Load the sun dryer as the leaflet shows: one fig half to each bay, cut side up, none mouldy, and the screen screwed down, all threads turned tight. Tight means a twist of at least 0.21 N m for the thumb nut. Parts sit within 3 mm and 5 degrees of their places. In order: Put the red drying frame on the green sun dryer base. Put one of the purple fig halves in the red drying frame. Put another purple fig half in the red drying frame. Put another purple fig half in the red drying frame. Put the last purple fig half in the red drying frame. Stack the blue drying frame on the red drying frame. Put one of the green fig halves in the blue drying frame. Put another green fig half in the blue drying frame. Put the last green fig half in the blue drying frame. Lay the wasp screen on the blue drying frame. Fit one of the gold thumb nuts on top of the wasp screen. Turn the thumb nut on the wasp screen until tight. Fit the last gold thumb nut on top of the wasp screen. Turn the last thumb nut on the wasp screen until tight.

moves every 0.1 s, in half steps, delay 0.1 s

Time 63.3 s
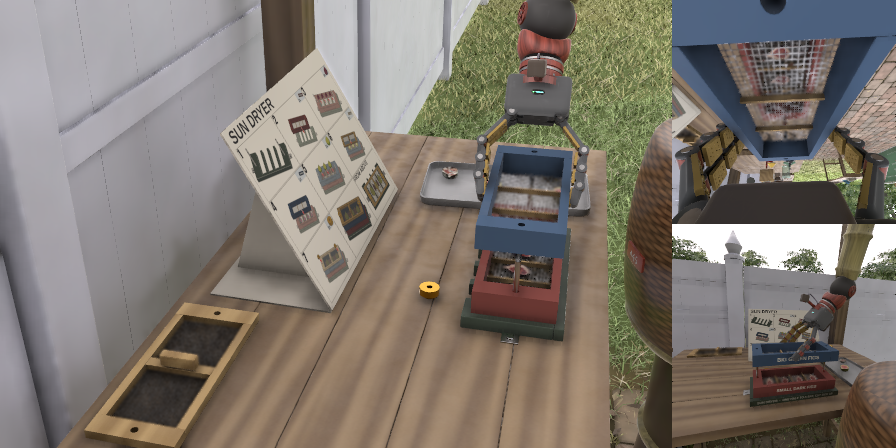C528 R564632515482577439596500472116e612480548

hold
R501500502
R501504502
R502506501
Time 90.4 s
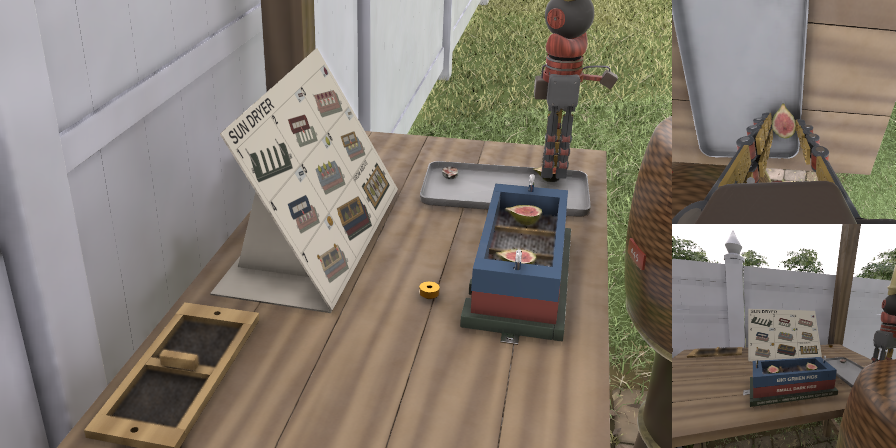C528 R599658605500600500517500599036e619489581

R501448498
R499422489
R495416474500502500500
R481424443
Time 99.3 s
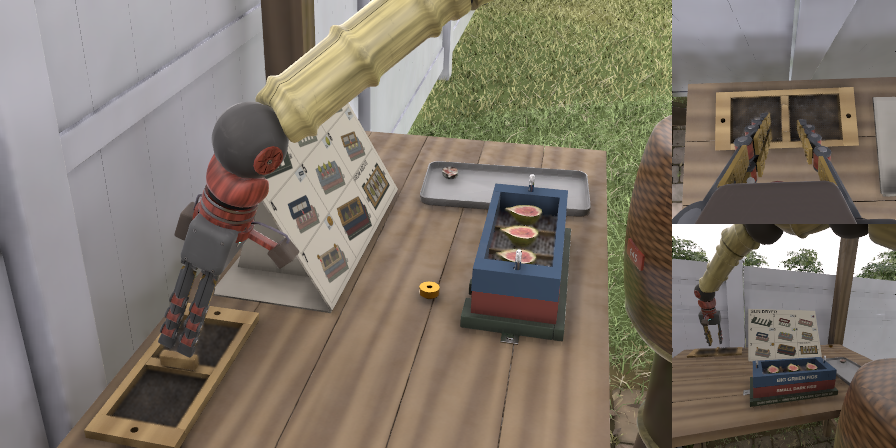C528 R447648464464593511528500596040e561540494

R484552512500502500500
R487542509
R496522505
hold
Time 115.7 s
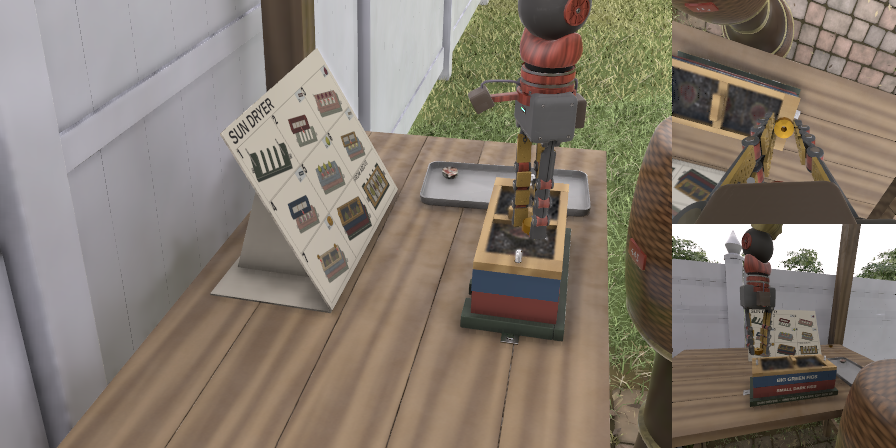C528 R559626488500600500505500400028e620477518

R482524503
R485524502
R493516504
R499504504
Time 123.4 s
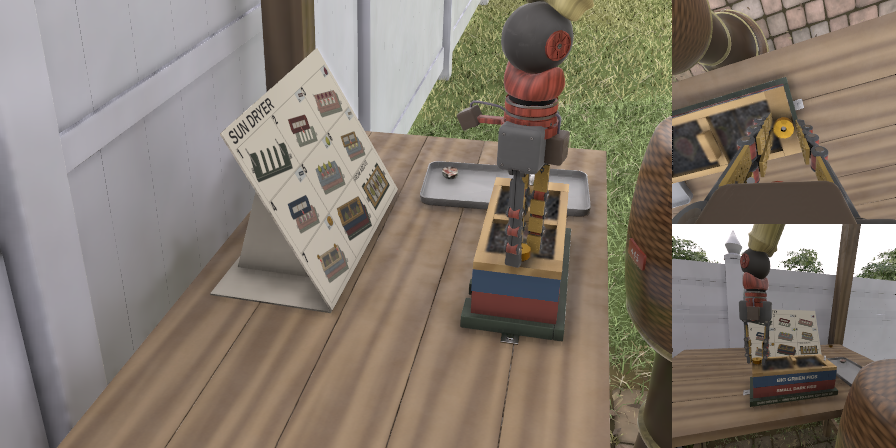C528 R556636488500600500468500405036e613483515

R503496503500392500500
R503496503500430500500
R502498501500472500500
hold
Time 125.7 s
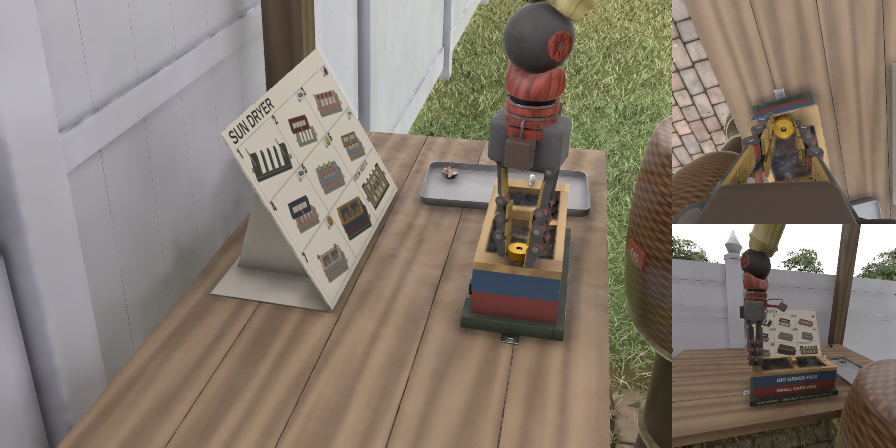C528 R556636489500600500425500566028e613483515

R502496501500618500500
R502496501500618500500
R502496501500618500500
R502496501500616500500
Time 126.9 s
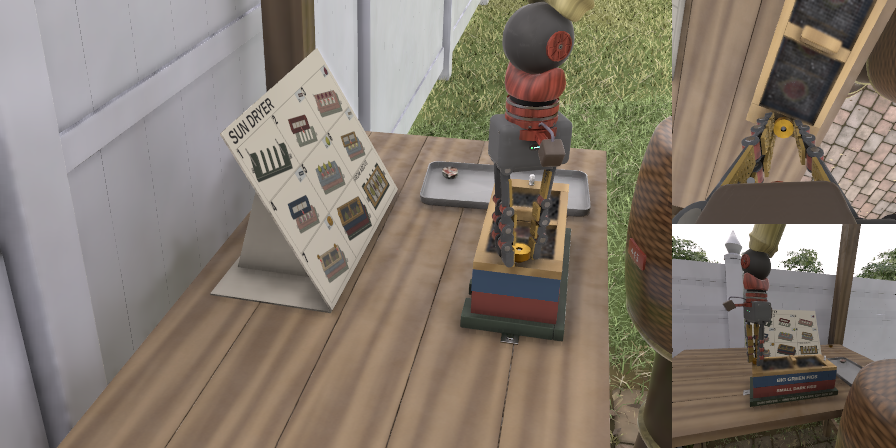C528 R556636488500600500600500492028e613483515

R501496502500618500508
R501496502501602498500
R501496502500524500500
R501496502500438500500
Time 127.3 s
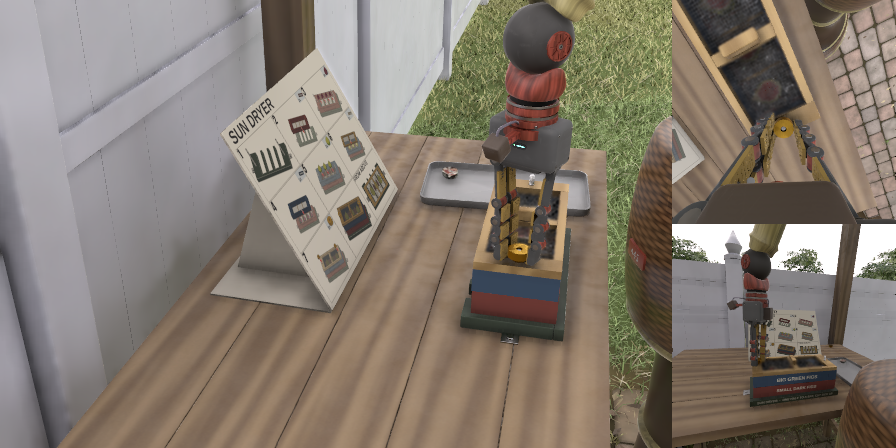C528 R556636488500600499568499427034e613483515

R504498501500392500500
R502496501500384500500
R501496502499384502500
R501496502499384502500
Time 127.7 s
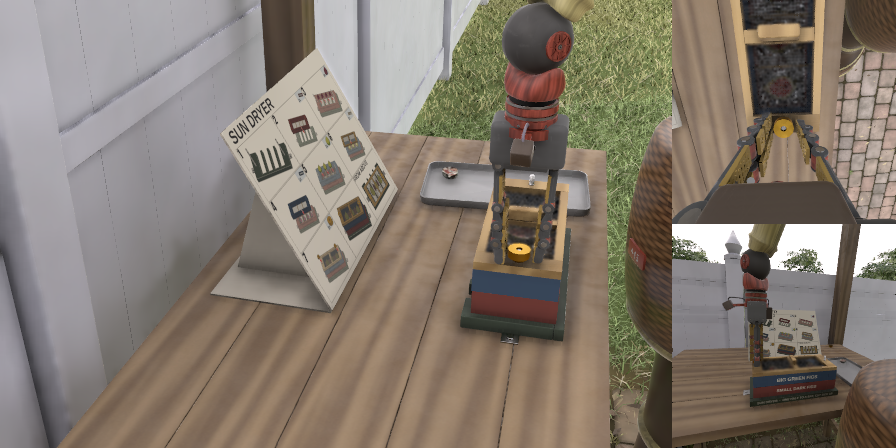C528 R556636488500600500600500492036e613483515

R503498503500384500500
R501498502498382499500
R501498502498382499500
R501496502500384500500
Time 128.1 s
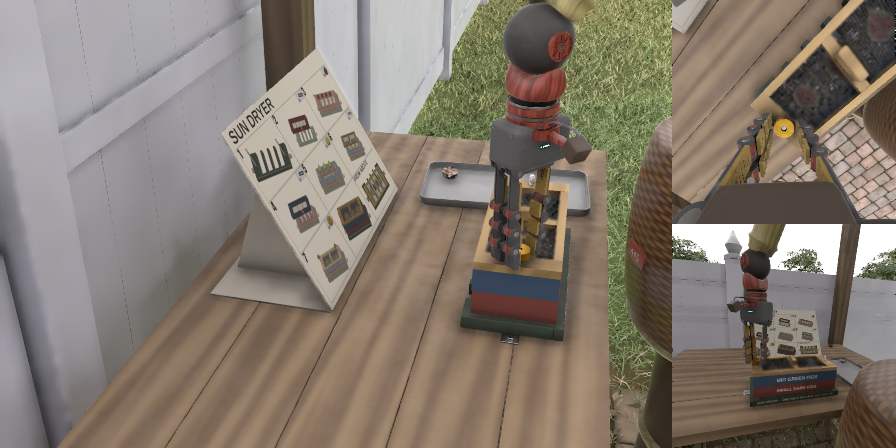C528 R556636488500600499573500569036e613483515

R503496503500384500500
R502496501500384500500
R501496502498384499500
R501496502498384501500
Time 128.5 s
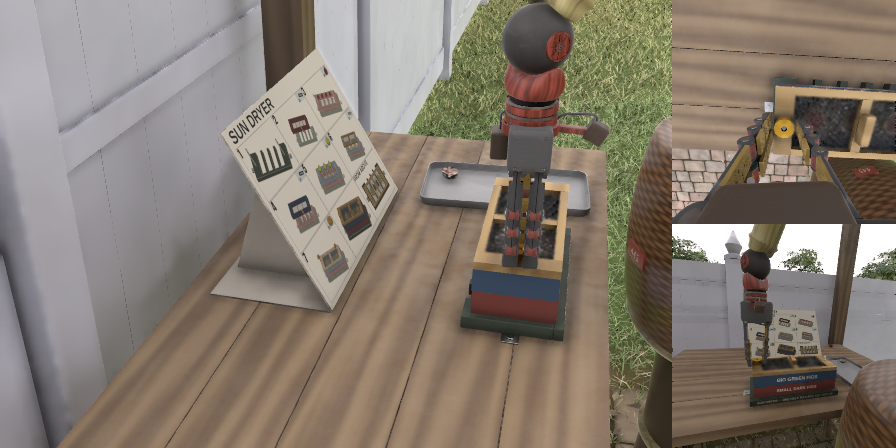C528 R556636488500600500499500600036e613483515

R501498502499384502500
R501498502499384502500
R502496501500384500500
R501496502500384500500
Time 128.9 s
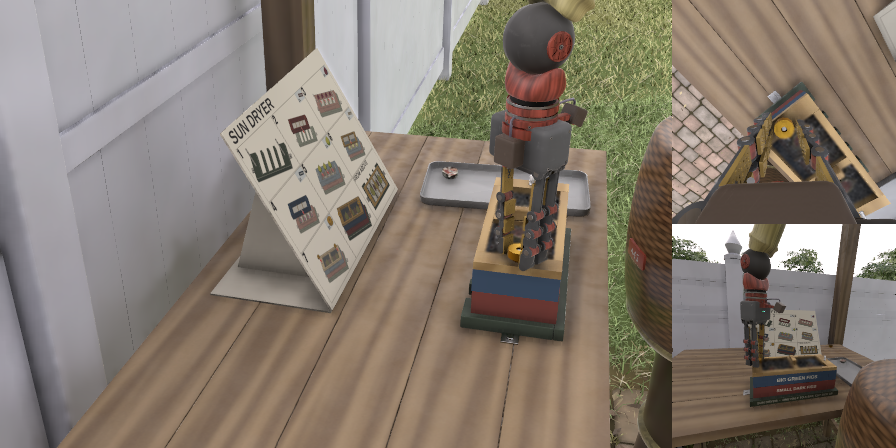C528 R556636488500600500425500566036e613483515

R501496502500384500500
R503498503498384499500
R504496501498384499500
R501496502499382502500
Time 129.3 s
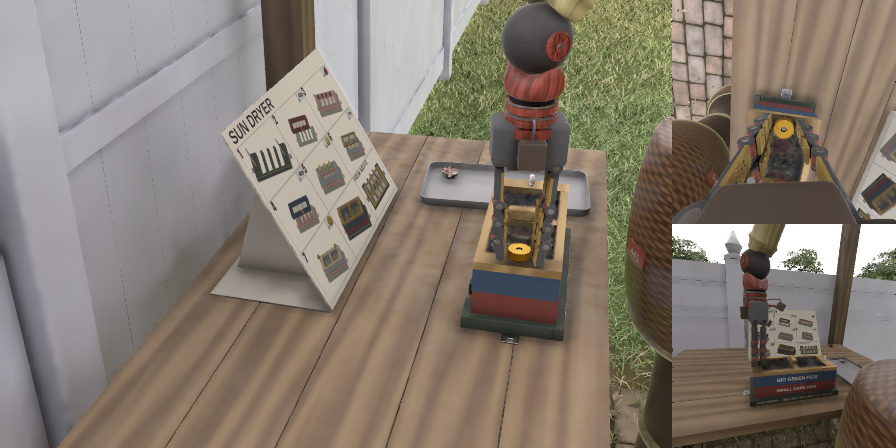C528 R556636488501600500401501490036e613483515

R501496502499382502500
R501498502500384500500
R502498501498384499500
R502498501498384499488
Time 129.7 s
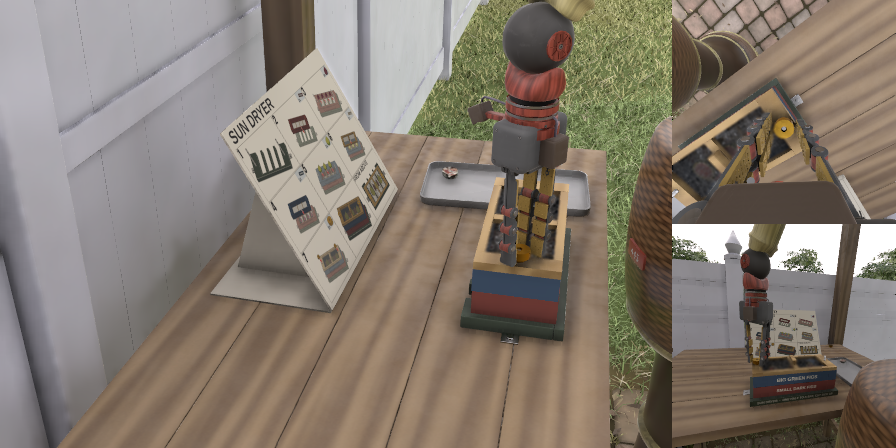C528 R556636488500600500441500419036e613483515

R501496502498384501500
R503496503499392502500
R503496503499430502500
R503498503500472500500
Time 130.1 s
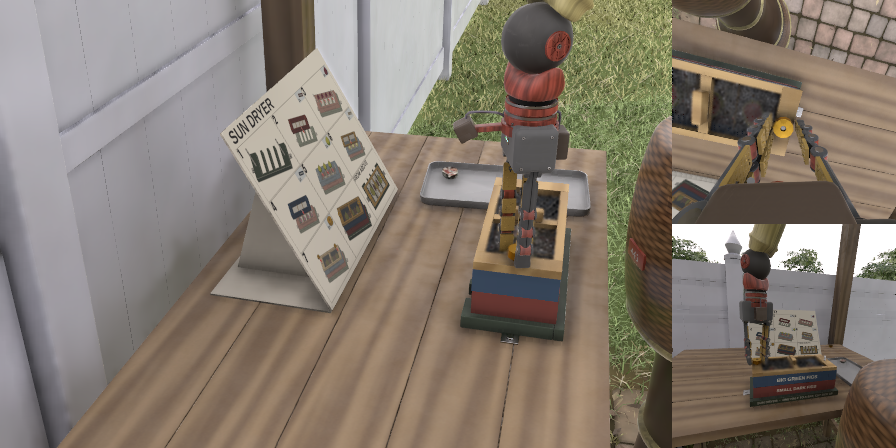C528 R556636488500600500515500401029e613483515

hold
hold
R501498502500500500494
hold
hold
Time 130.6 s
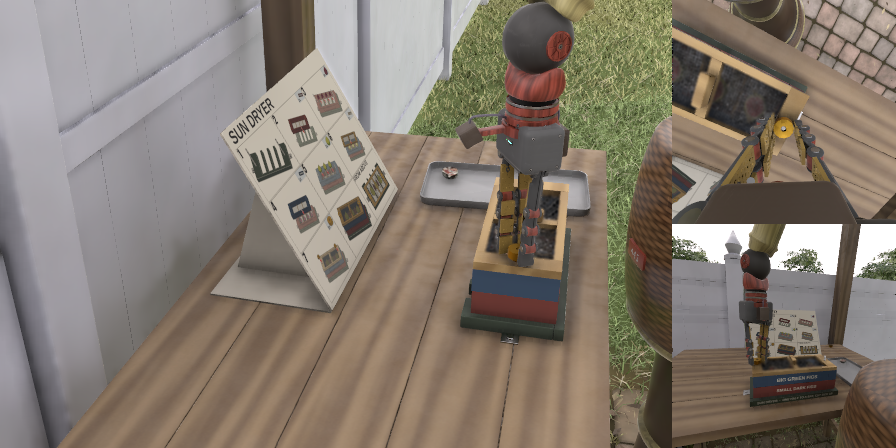C528 R556636488500600500520500402028e613483515

R501498502500546500500
R501498502500592500500
R501498502500616500500
R503498503500616500500
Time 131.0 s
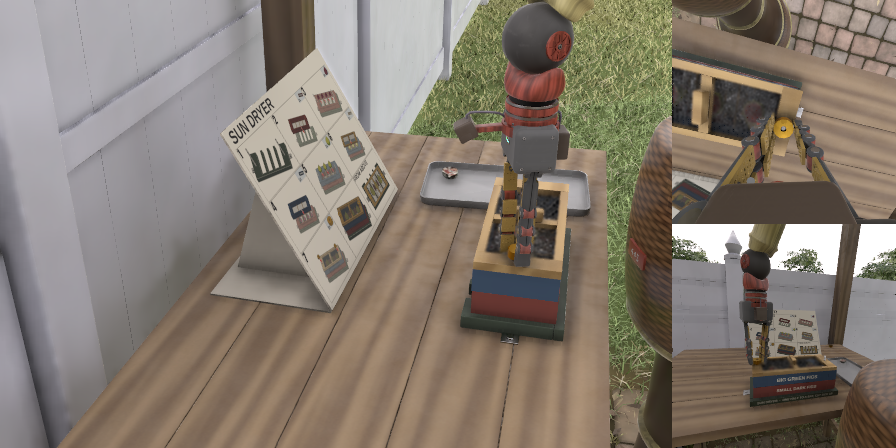C528 R556636488500600500479500402028e613483515

R503498503500616500500
R504498501501616498500
R504498501501618498500
R504498501501618498500
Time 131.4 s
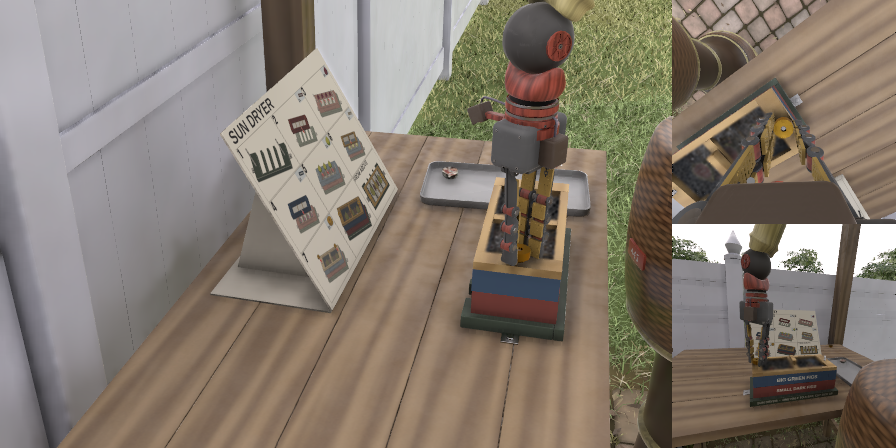C528 R556636488500600500414500450028e613483515

R504498501500616500500
R504498501501616498500
R504498501501616498500
R504498501500618500500
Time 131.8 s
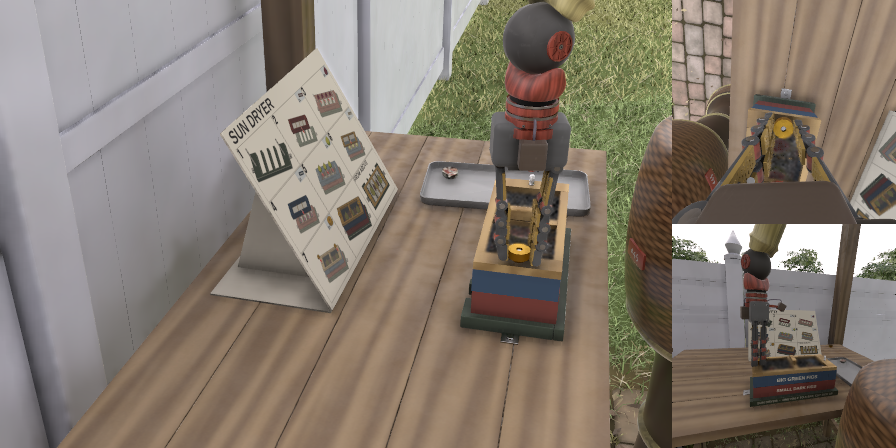C528 R556636489500600500405500530028e613483515

R504496501500616500500
R502496501500616500500
R502496501500616500500
R502496499500618500500
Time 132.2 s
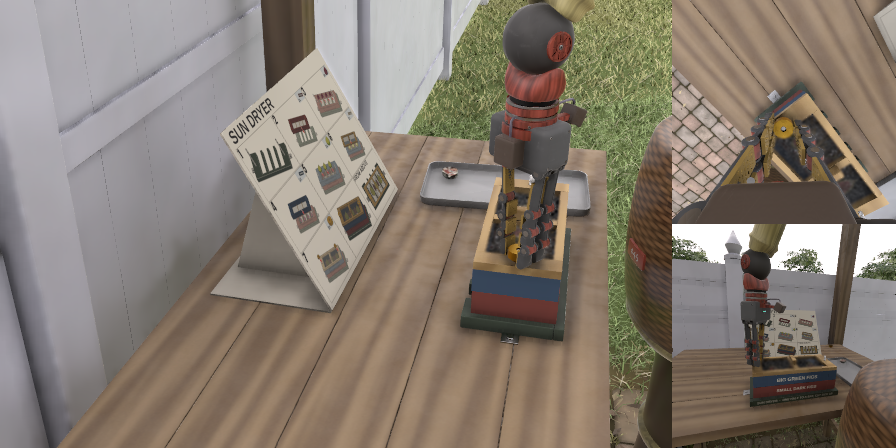C528 R556636489500600500467500595028e613483515

R502496499500618500500
R502496501500616500500
R502496501500616500500
R502496501500618500500
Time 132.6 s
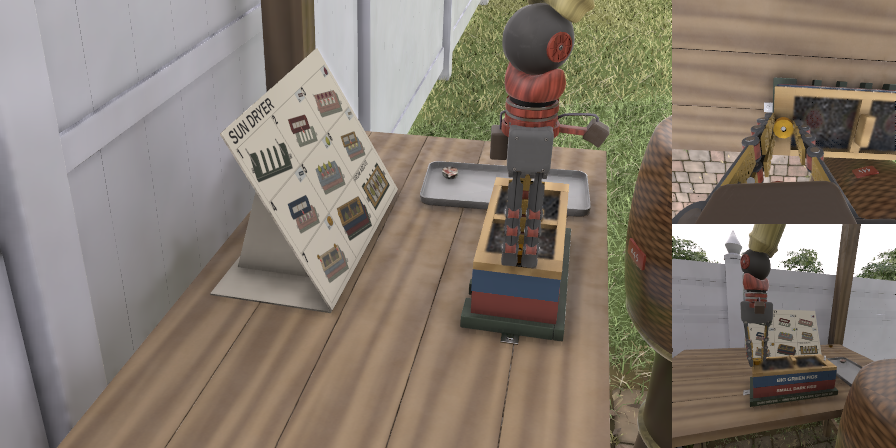C528 R556636489500600500539500592028e613483515

R502496501500618500500
R500496500500616500500
R500496500500616500500
R500496500500616500500
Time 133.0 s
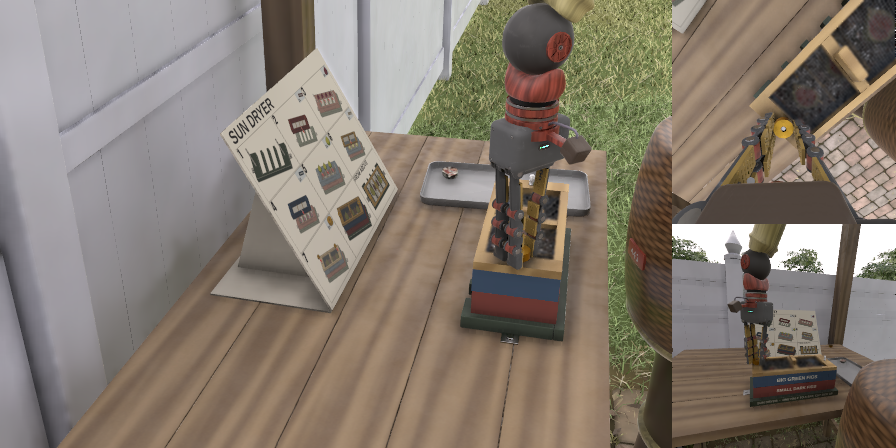C528 R556636488500600500594500533028e613483515

R500496500500616500500
R502496501500616500510
R501496502500618500508
R501496502500602500500
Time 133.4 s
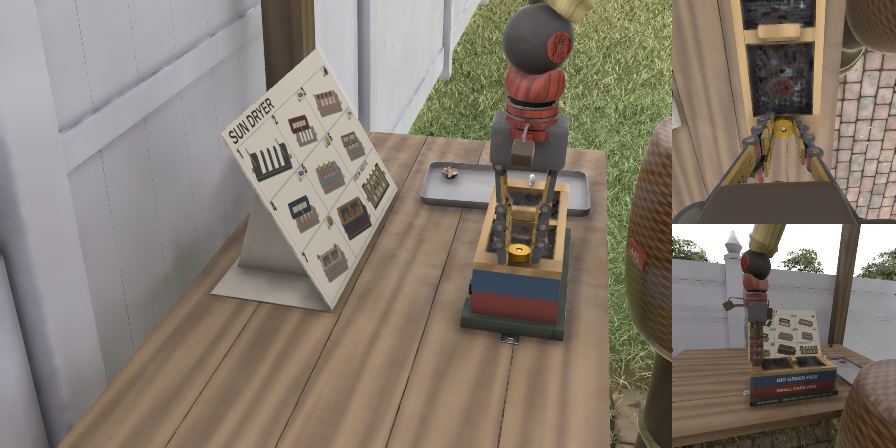C528 R556636488500600500588500453028e613483515

R501496502500524500500
R501496502500440500500
R501496502500394500500
R502498501500384500500
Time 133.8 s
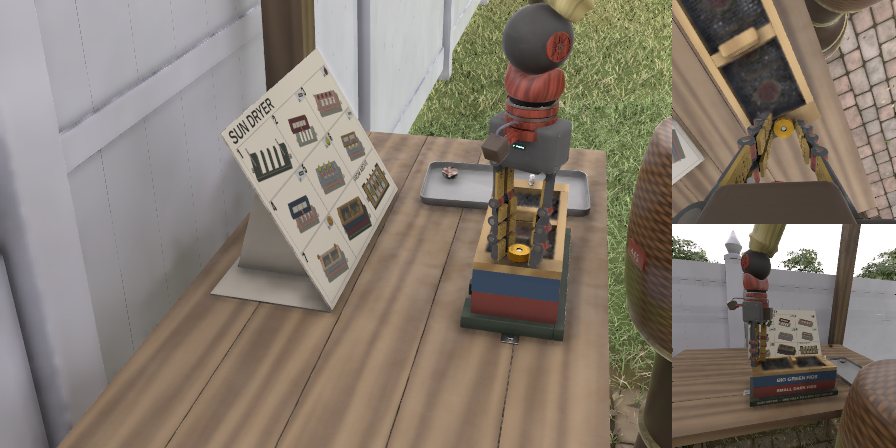C528 R556636488500600500587500452036e613483515

R502498501500382500500
R501498502498382499500
R501496502498384499500
R503496503498384501500
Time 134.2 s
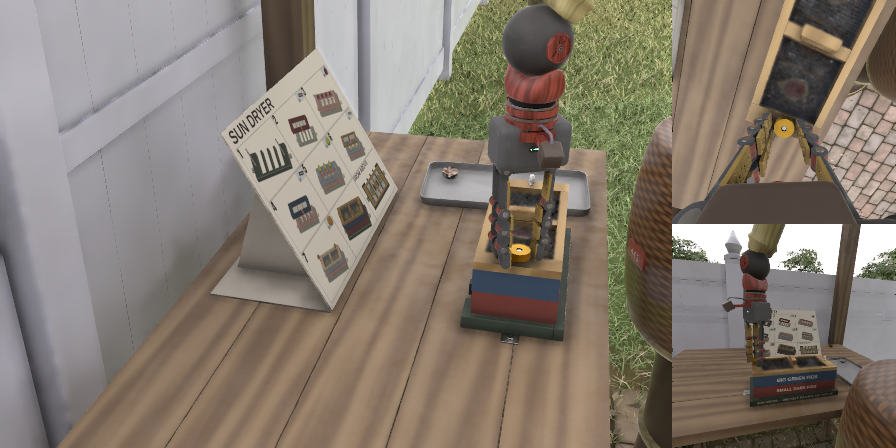C528 R556636488501600500594499533036e613483515

R501496502499384502500
R503496503499384502500
R501496502500384500500
R501498502500384500500
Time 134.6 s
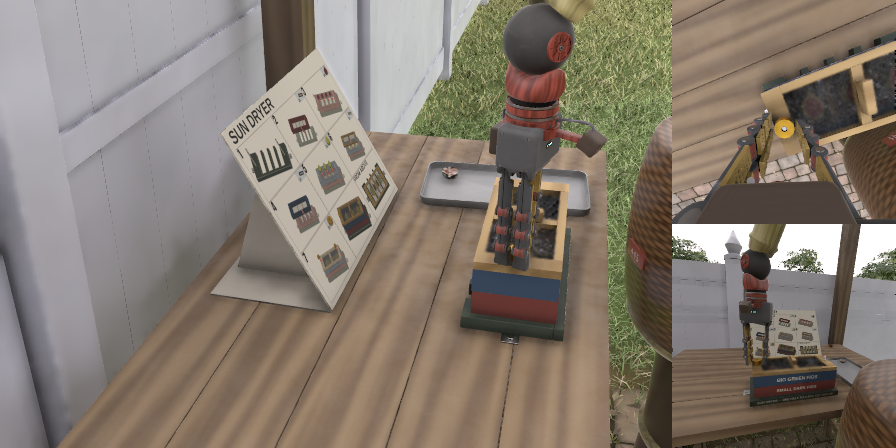C528 R556636488500600500540500592036e613483515

R501498502500384500500
R502498501498384499500
R502496501498384499500
R501496502500384500500
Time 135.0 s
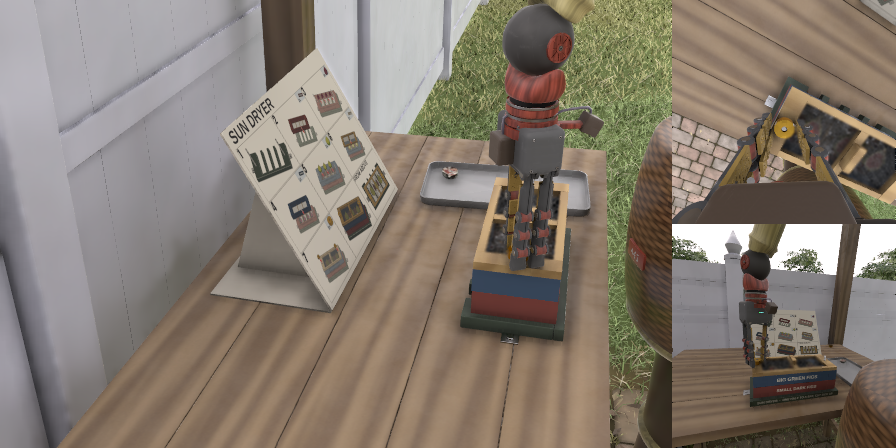C528 R556636488500600500459501591036e613483515

R501496502499382502500
R501496502499382502500
R503496503500384500500
R503496503500384500500
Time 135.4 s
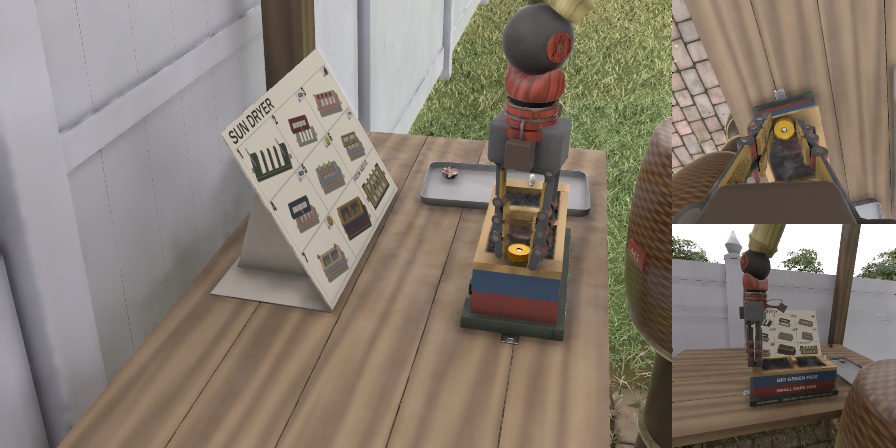C528 R556636488500600500405500530036e613483515

R502498501498384499500
R502498501498384499500
R501498502499384502500
R501496502499384502500
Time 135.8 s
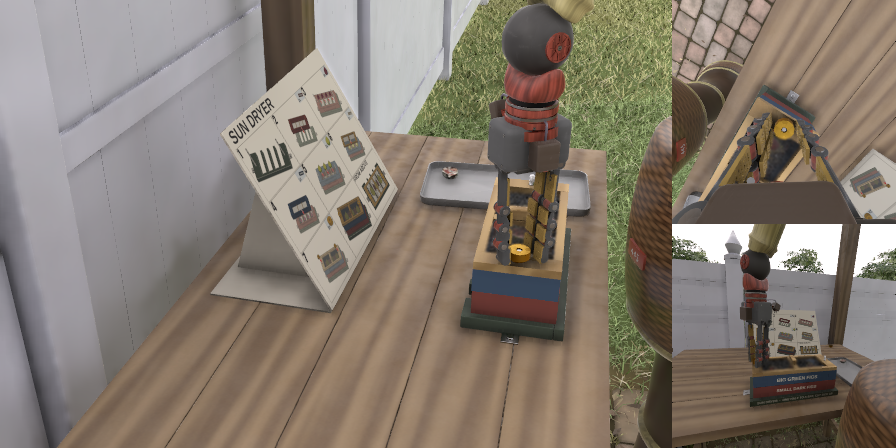C528 R556636488501600500413500450036e613483515

R501496502498384499500
R502496501498384499488
R501498502499384502500
R503496503499390502500
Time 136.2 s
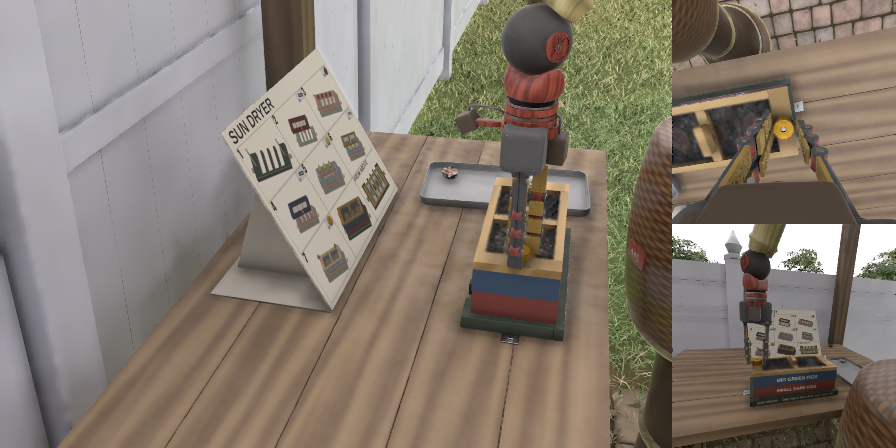C528 R556636488500600500478500402036e613483515

R503496503500430500500
R501496502500472500500
hold
hold
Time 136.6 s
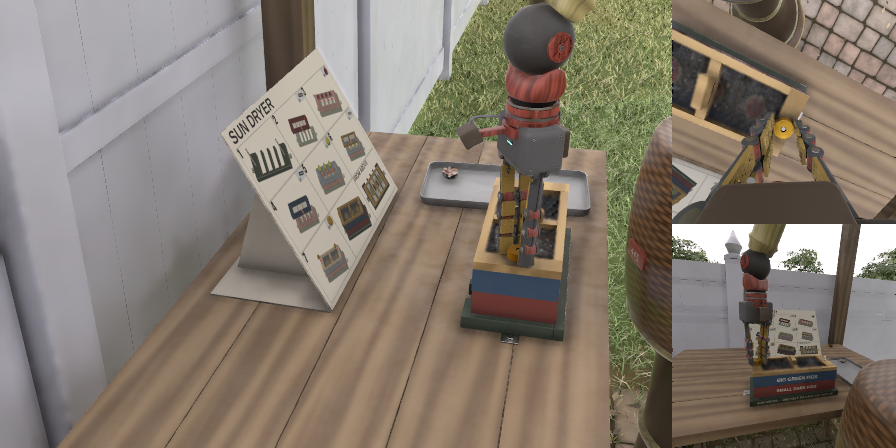C528 R556636488500600500520500402028e613483515

R501498502500502500494
hold
hold
R501498502500546500500
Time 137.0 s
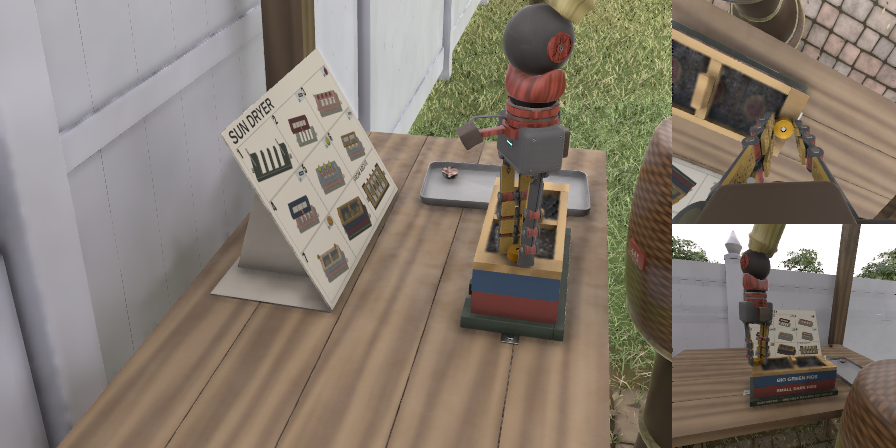C528 R556636488500600500520500402028e613483515

R501498502500592500500
R501498502500614500500
R501498502500616500500
R501498502500616500500
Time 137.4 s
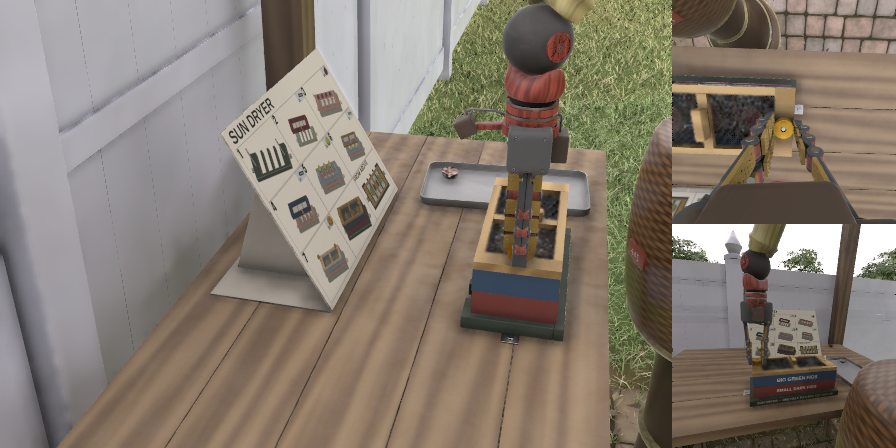C528 R556636488500600500459500409028e613483515

R501498502500616500500
R503498503500616500500
R503498503500616500500
R504498501501616498500
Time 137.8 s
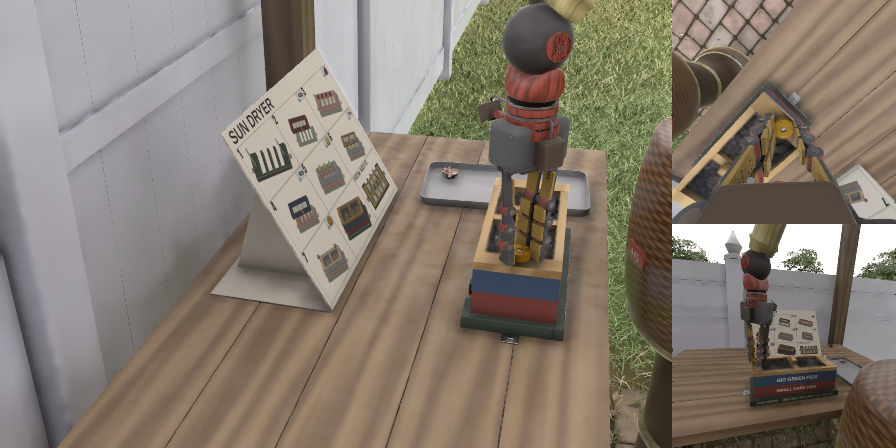C528 R556636488500600499405500469028e613483515

R504498501501616498500
R504498501501618498500
R504498501501618498500
R504498501501616498500
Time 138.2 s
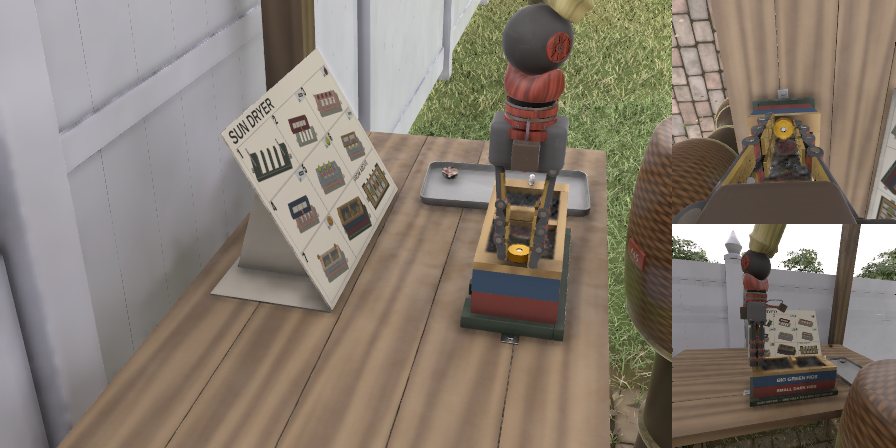C528 R555636488500600500413500550028e613483515

R504498501500616500500
R504498501500616500500
R504498499500616500500
R504496499500616500500
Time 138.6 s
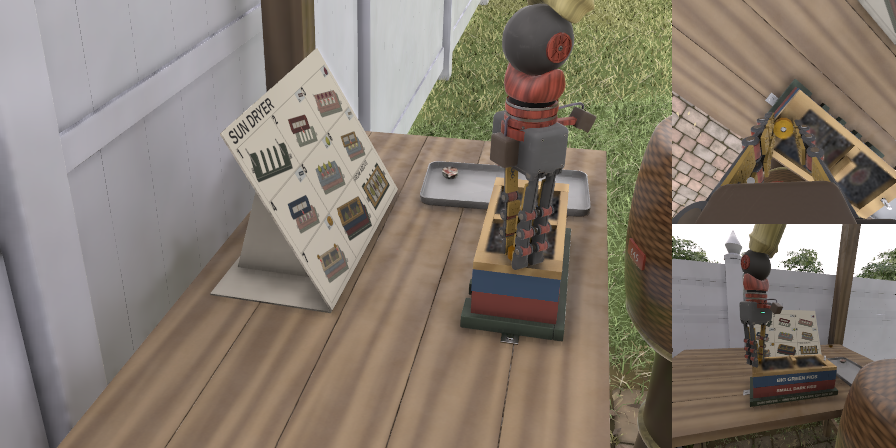C528 R556636489500600500478500597028e613483515

R504496499500618500500
R502496499500618500500
R502496499498616499500
R502496499498616499500
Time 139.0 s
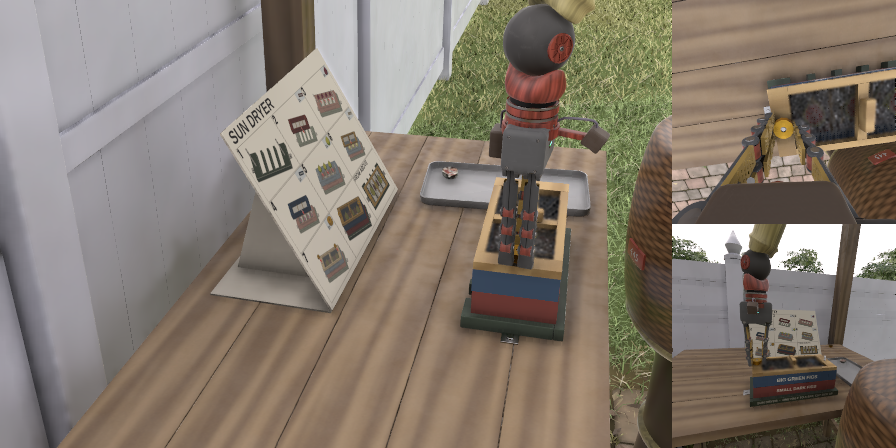C528 R556636489500600500557500582028e613483515

R502496499500616500500
R502496499500616500500
R502496499500616500500
R501496498498618499500
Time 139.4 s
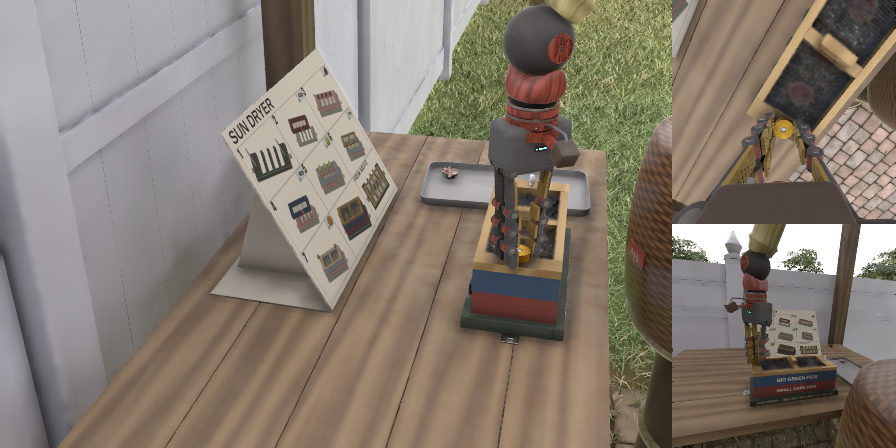C528 R556636489500600501599500513028e613483515

R500496500498618499510
R500496500500616500508
R500496500500600500500
R500496500500526500500
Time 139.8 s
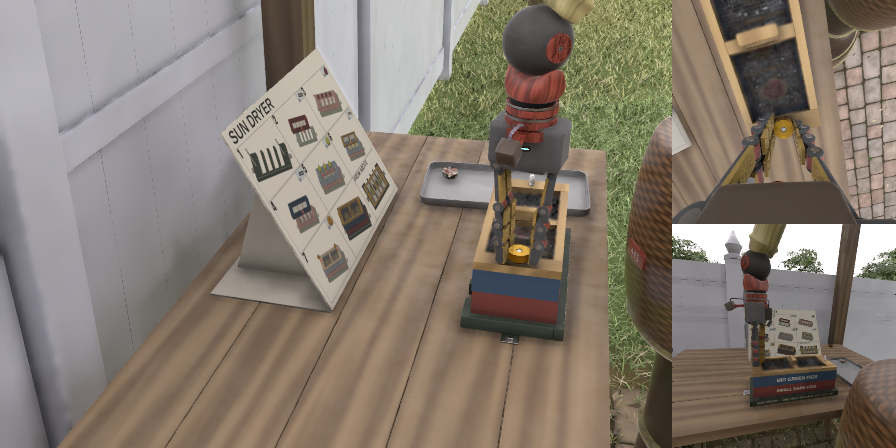C528 R556637488500600500577500436028e613484515

R502496501498444501500
R503496503498396501500
R503496503500386500500
R501496502500386500500
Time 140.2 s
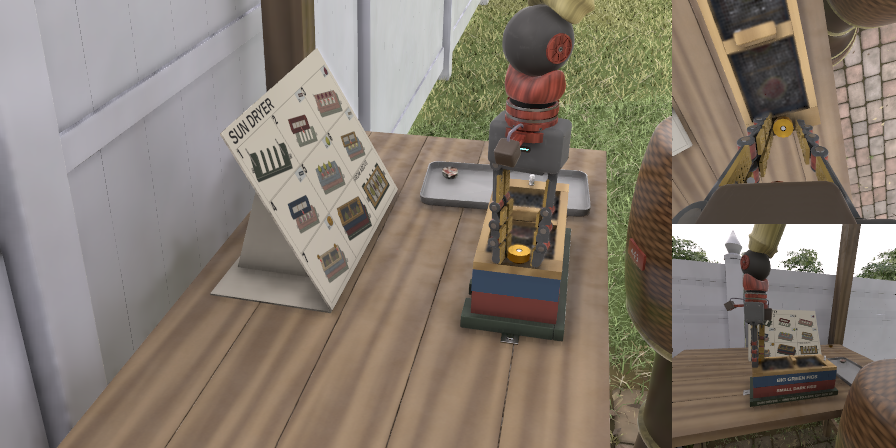C528 R556636488500600500595500470036e613483515

R501498502500388500500
R501498502498388499500
R501496502498388499500
R501496502498386501500
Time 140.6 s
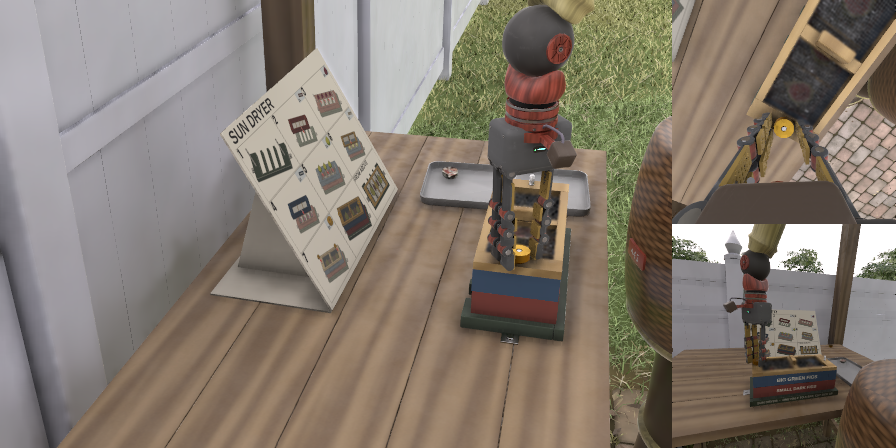C528 R556637488501600500588500548036e613484515

R501496502499386502500
R504498501500388500500
R502498501500388500500
R501498502500388500500
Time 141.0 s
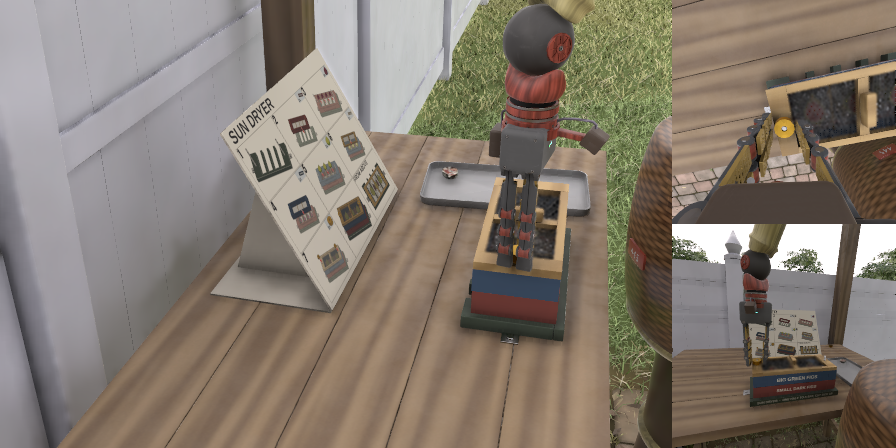C528 R556637488500600500526500597036e613484515

R501496502499386502500
R501496502498386499500
R501496502498388499500
R501498502500388500500
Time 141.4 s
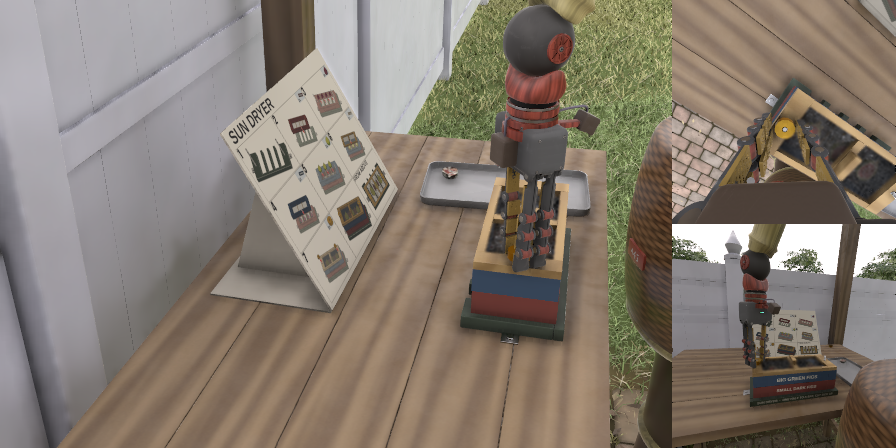C528 R556636488500600500448500585036e613484515

R501498502499388502500
R504496501499388502500
R504496501498388499480
R501496502500386500500
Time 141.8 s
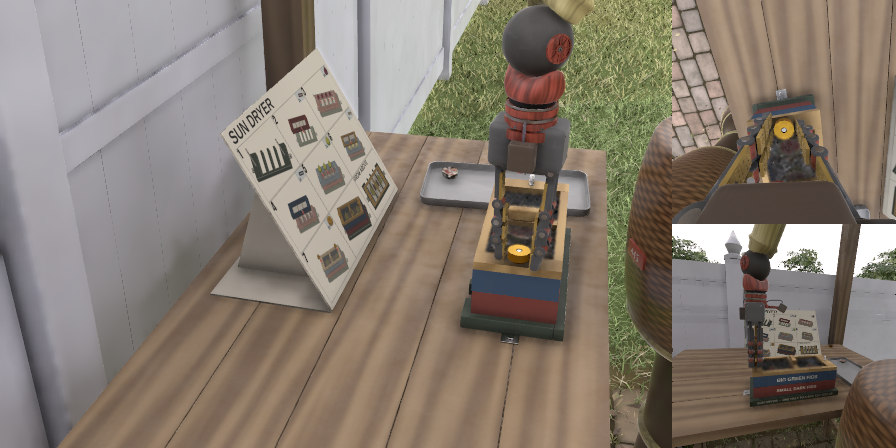C528 R556636488500600500402500522036e613484515

R499498502500394500500
R501498502500432500500
Re484490491
R503496503499496502500
